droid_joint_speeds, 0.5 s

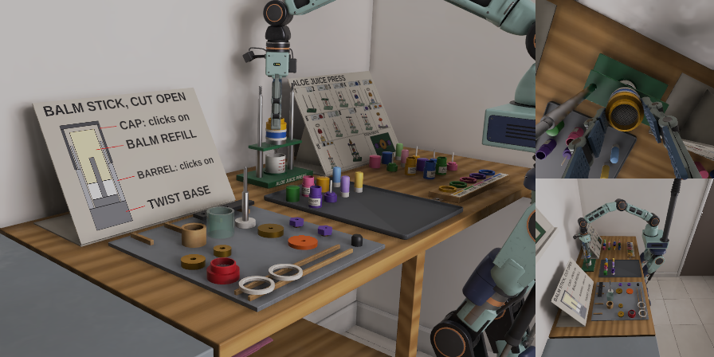R joints -14 59 9 55 -9 66 -17, 656 210 167, 0 1 -100, 64 -77 0, 54. Torso joints 384. Base. Camera -425 1441 441, 65 -72 -26, -74 -67 1

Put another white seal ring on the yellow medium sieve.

[0.00, 0.00, 0.00, 0.00, 0.00, 0.01, 0.00, 0.50, 0.000, 0.000, 0.000, 0.000]
